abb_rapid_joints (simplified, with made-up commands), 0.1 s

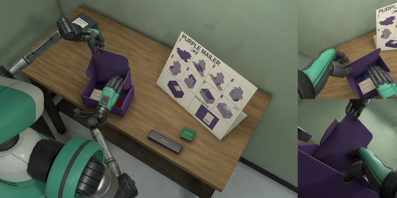R joints 13 16 -50 89 -78 -49 98, 536 -34 880, 80 -2 -59, 59 -1 80, 96, tips 17 -10 123, 21 106 124, 4 106 126, -13 106 122, -28 104 102. L joints 59 19 -42 90 36 -89 47, 579 42 1068, -7 -21 -98, -100 1 7, 10, tips 16 -38 124, 21 -66 125, 4 -61 125, -13 -61 122, -28 -54 110. Torso joints 331. Base. Camera -190 -500 2103, 50 20 -84, 37 -93 0
T_ROB_R: MoveAbsJ [13.1,15.7,-50.3,89.1,-77.8,-49.1,98.0], v10, fine, tool0;
T_ROB_R: g_MoveTo 96.0;
T_ROB_R: Set_thumb [16.6,-9.6,122.7];
T_ROB_R: Set_index [21.0,105.7,124.2];
T_ROB_R: Set_middle [3.9,106.1,125.6];
T_ROB_R: Set_ring [-12.9,106.4,121.8];
T_ROB_R: Set_little [-28.2,104.2,102.4];
T_ROB_L: MoveAbsJ [58.7,18.7,-41.8,90.0,36.0,-88.5,46.6], v10, fine, tool0;
T_ROB_L: g_MoveTo 10.2;
T_ROB_L: Set_thumb [15.5,-38.5,124.3];
T_ROB_L: Set_index [21.1,-66.4,125.2];
T_ROB_L: Set_middle [3.9,-61.0,125.3];
T_ROB_L: Set_ring [-12.6,-61.3,122.0];
T_ROB_L: Set_little [-27.7,-53.7,109.7];
Set_torso [330.8];
Set_base [0.0,0.0,0.0];

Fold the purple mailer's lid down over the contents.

T_ROB_R: MoveAbsJ [13.2,15.6,-50.4,88.4,-77.8,-49.0,98.4], v30, fine, tool0;
T_ROB_R: Set_thumb [17.1,-15.5,120.1];
T_ROB_R: Set_index [20.9,105.2,124.2];
T_ROB_R: Set_middle [3.9,106.1,124.6];
T_ROB_R: Set_ring [-12.8,105.8,121.5];
T_ROB_R: Set_little [-27.7,104.6,101.8];
T_ROB_L: MoveAbsJ [58.7,18.6,-41.8,89.8,36.0,-88.5,46.5], v10, fine, tool0;
T_ROB_L: g_MoveTo 6.7;
T_ROB_L: Set_thumb [14.5,-42.5,124.3];
T_ROB_L: Set_middle [4.0,-61.6,125.3];
T_ROB_L: Set_ring [-12.5,-61.4,122.0];
T_ROB_L: Set_little [-27.4,-53.8,109.5];
Set_base [0.1,-0.1,0.0];
